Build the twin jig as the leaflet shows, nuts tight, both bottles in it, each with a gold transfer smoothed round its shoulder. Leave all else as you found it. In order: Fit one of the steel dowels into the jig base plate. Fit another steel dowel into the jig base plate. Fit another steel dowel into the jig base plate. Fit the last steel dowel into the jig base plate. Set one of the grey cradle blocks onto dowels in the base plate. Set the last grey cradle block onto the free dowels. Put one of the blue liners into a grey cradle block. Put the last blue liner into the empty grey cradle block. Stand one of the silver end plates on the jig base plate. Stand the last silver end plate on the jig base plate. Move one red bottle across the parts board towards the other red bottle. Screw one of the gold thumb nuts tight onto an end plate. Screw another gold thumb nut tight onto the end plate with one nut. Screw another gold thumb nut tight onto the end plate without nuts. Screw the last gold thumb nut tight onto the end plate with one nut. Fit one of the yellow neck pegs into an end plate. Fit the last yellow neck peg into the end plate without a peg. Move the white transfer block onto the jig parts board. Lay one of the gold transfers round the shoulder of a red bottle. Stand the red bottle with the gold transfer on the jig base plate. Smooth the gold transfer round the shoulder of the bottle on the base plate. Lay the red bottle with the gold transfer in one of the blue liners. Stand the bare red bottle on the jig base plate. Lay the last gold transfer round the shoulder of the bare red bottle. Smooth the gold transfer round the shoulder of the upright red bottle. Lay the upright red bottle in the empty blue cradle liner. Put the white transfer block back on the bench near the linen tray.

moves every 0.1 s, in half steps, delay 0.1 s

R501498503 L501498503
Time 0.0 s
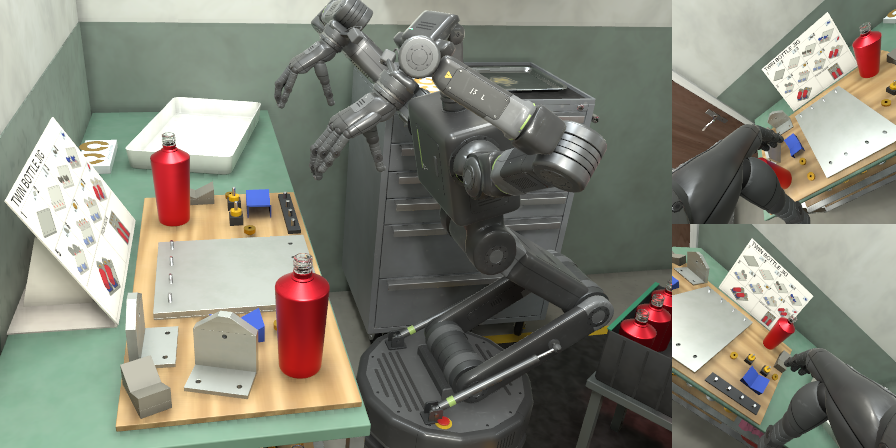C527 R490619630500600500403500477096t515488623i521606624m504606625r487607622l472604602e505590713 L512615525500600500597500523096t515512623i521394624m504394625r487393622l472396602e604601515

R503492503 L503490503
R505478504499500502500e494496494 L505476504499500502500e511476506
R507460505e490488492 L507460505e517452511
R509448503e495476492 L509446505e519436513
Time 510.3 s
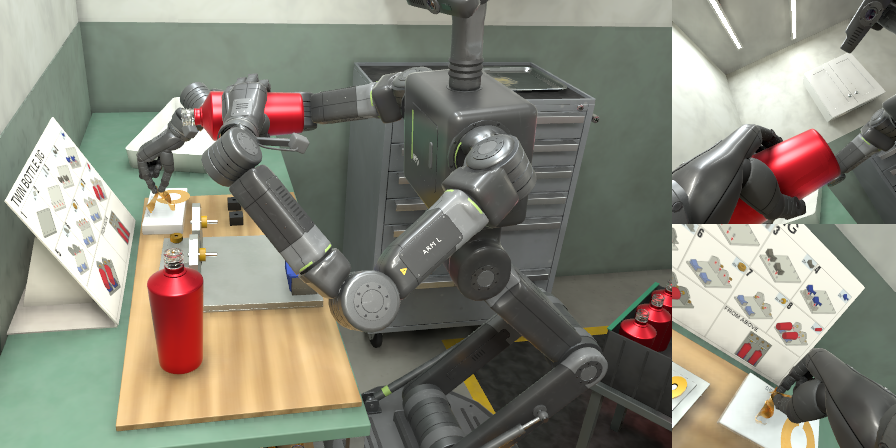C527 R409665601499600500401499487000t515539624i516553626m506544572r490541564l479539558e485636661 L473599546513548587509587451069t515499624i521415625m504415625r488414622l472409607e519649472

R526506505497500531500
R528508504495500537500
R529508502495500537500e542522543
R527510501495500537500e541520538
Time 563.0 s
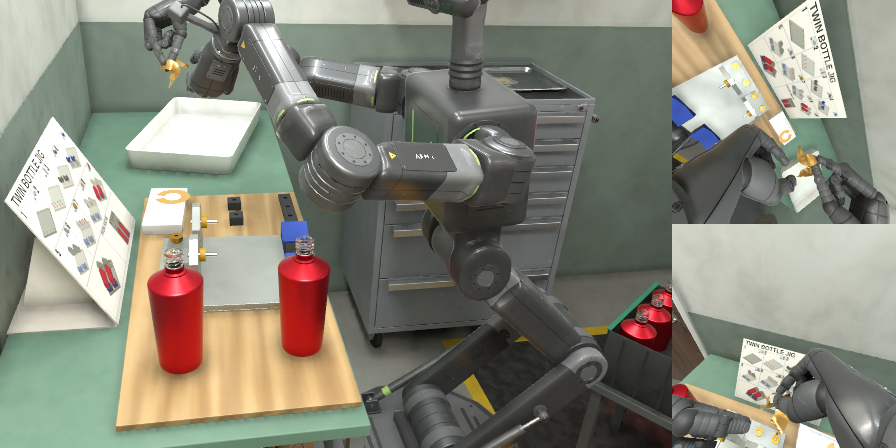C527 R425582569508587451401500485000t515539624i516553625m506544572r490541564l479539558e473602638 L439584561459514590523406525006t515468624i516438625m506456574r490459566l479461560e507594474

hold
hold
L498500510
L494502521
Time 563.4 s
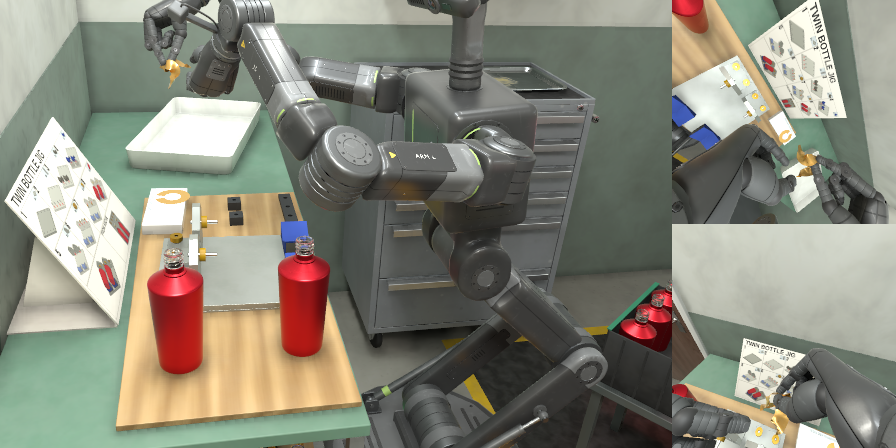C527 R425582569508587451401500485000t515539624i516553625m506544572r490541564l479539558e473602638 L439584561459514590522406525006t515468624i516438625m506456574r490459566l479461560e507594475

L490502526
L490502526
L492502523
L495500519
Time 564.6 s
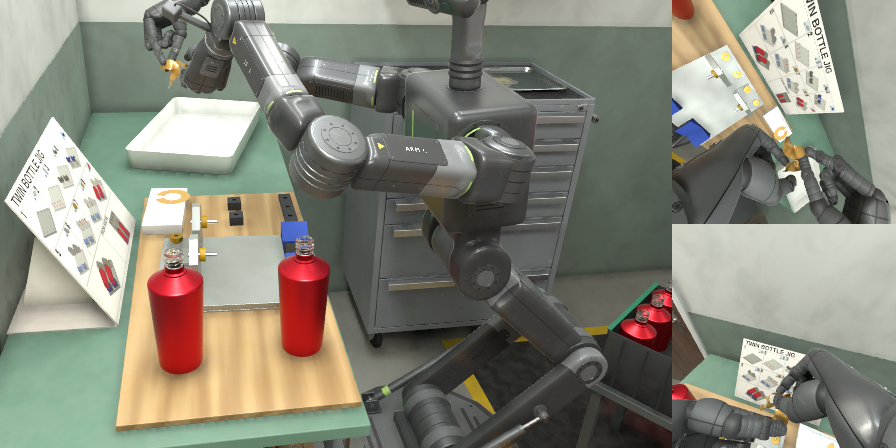C527 R425582569508587451401500485000t515539624i516553625m506544572r490541564l479539558e473602638 L434585571459514590522406525006t515468624i516438625m506456574r490459566l479461560e503593483

Lt500498500i500502500
Lt500496500i500504500
Lt500496500
Lt500496500i501504500
Lt500499500i500502500
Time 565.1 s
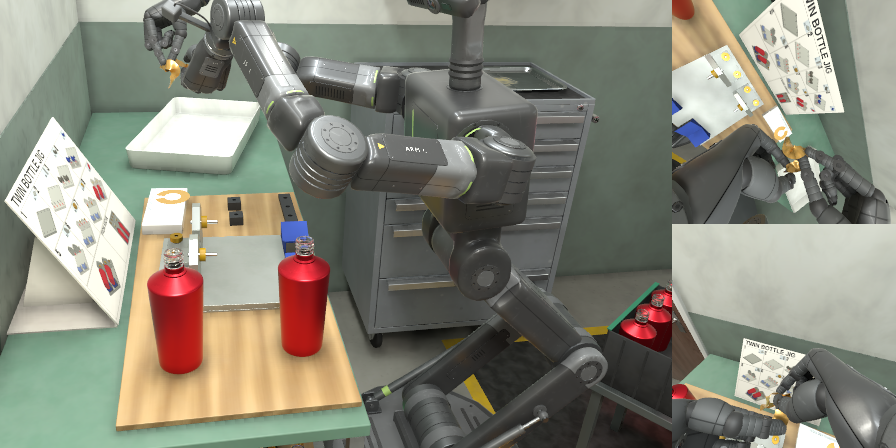C527 R425582570508587451401500485000t515539624i516553625m506544572r490541564l479539558e473602638 L434585571459514590522406525000t515464624i516442625m506456574r490459566l479461560e503593483

Lt500498499i500502499m500500498r500500499l500500498
Lt500501500i499500500m499500500r500501500l501500500
Lt500499500i500502500m500500499r500500499l500500499
Lt500499500i500501500m500500498r500500499l500500499
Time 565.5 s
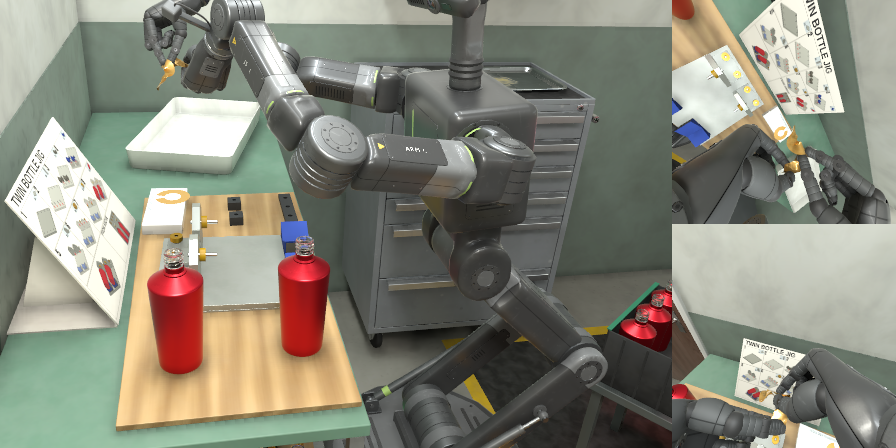C527 R425582570508587451401500485000t515539624i516553625m506544572r490541564l479539558e473602638 L434585571459514590522406525000t515463624i516444625m506456574r490460565l479461559e503593483

Lr500500498
Lt500498500i500501500m500500498l501499498
hold
Lr500500499
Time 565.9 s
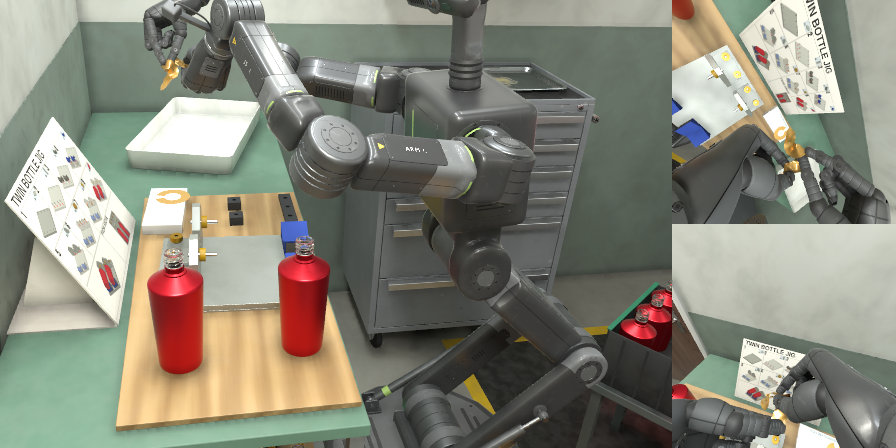C527 R425582570508587451401500485000t515539624i516553625m506544572r490541564l479539558e473602638 L434585571459514590522406525000t516461624i516446625m506456571r490460563l479460557e503593483

Li500501500
hold
Lt499499500i500502500
L503498497i500501500
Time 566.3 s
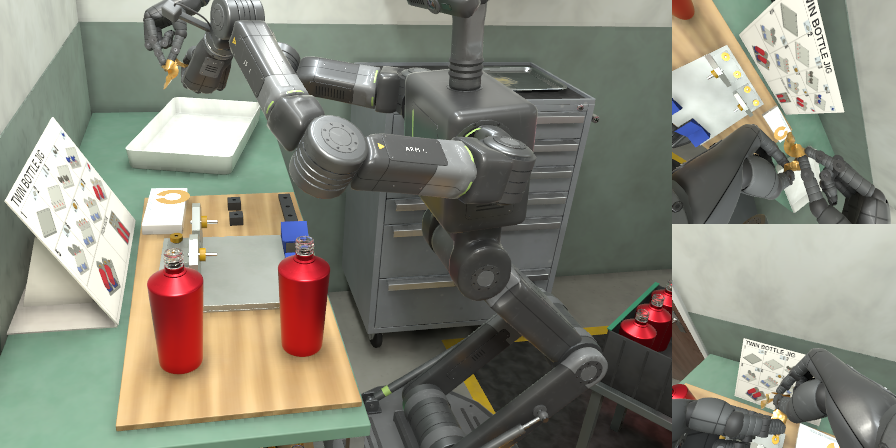C527 R425582570508587451401500485000t515539624i516553625m506544572r490541564l479539558e473602638 L434585571459514590522406525000t515461624i516446625m506456571r490460563l479460557e503593483

Lt500499500
hold
Ll500501501
Lm500500501r500500501
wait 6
L504502499497500508500
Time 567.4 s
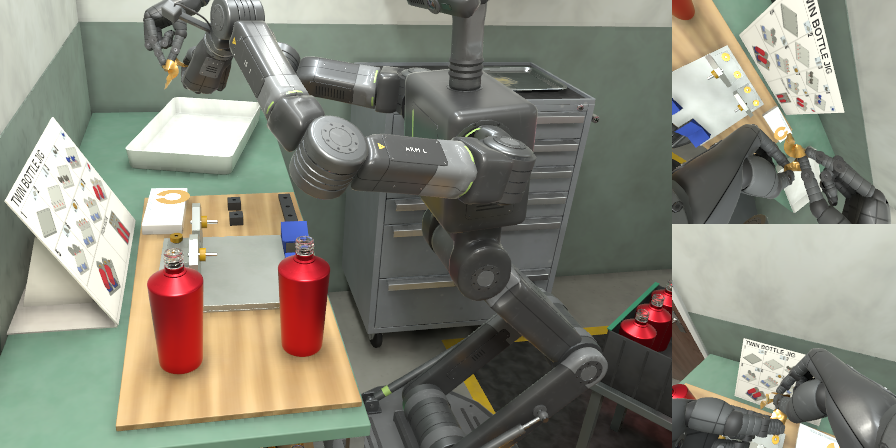C527 R425582570508587451401500485000t515539624i516553625m506544572r490541564l479539558e473602638 L434585571459514590522406525000t515461624i516446625m506456572r490460564l479461557e503594483

L504506499492502516500
L505510498487504523500
L507510498486504527500
L507512498485506529500
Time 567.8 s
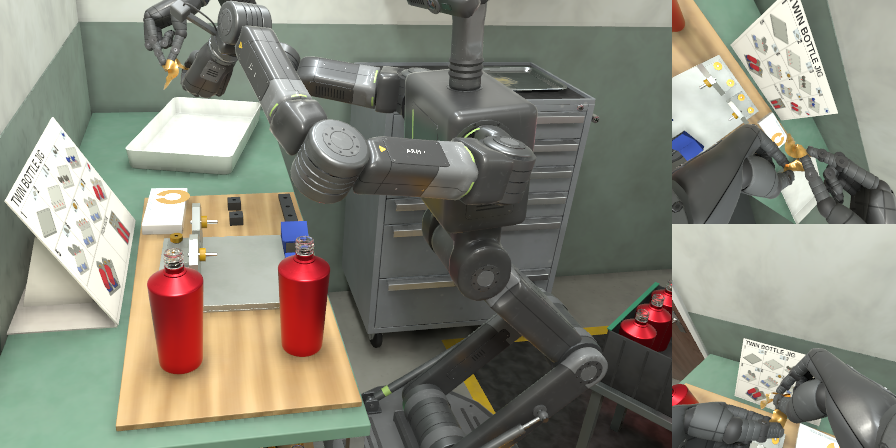C527 R425582570508587451401500485000t515539624i516553625m506544572r490541564l479539558e473602638 L435587571459515590537412531000t515461624i516446625m506456572r490460564l479461557e504595480

L507512498485506529500
L503514497485504529500
L503512497485504529500
L501512496486504527500
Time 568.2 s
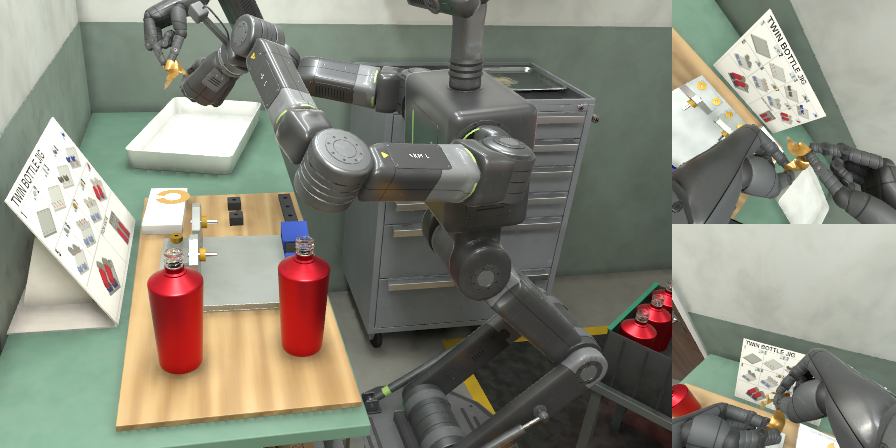C527 R425582570508587451401500485000t515539624i516553625m506544572r490541564l479539558e473602638 L435591571459516590555426538000t515461624i516446625m506456572r490460564l479461557e505597477

L499510496487504525500e508506484
L499510497489506526500
L499510497489506526500
L498512495487504525500
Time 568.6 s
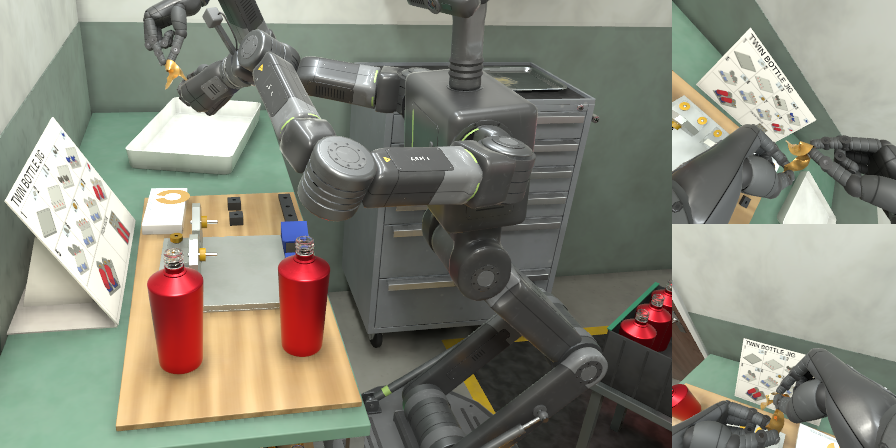C527 R425582570508587451401500485000t515539624i516553625m506544572r490541564l479539558e473602638 L435593570459517590569442542000t515461624i516446625m506456572r490460564l479461557e507599474

L499510496487504525500
L501508498490504522500
L501506498495502515500
L501502498497502509500
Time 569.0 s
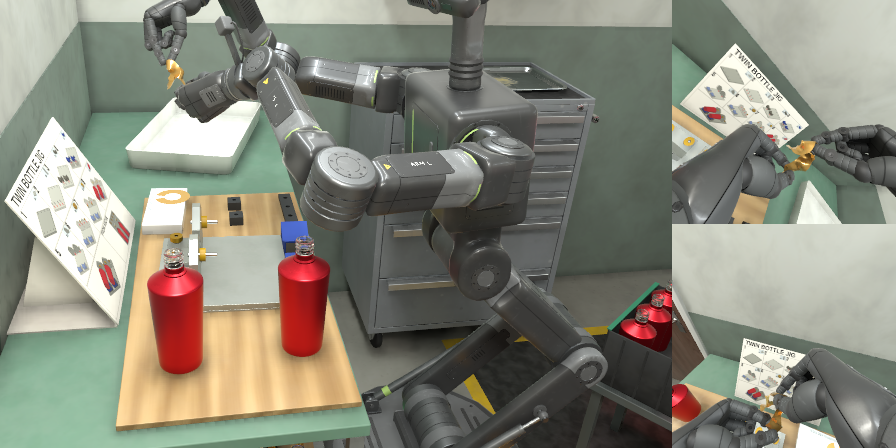C527 R425582569508587451401500485000t515539624i516553625m506544572r490541564l479539558e473602638 L434596570459517590578456544000t515461624i516446625m506456572r490460564l479461557e507602472

hold
L503498499499500502500
L503498499
hold
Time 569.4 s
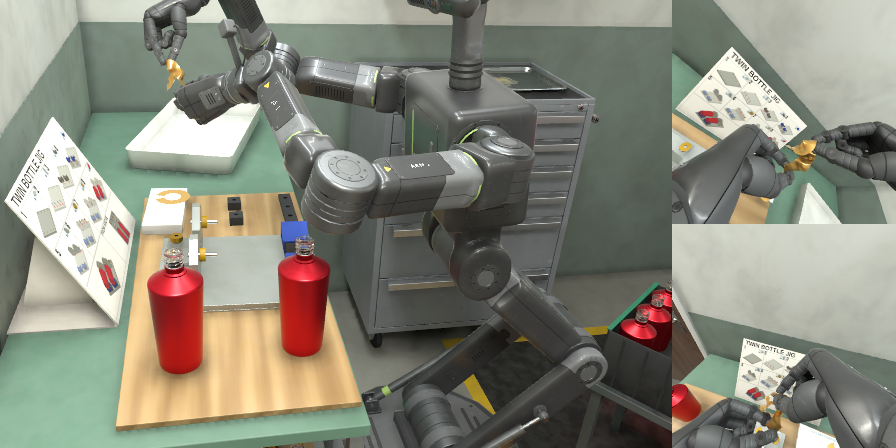C527 R425582569508587451401500485000t515539624i516553625m506544572r490541564l479539558e473602638 L434596569459517590579458544000t515461624i516446625m506456572r490460564l479461557e508602472

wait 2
L501500498498502506500
L497504497493506512500
L494506494492508516500e506508489
L492506493493510519500e506510489
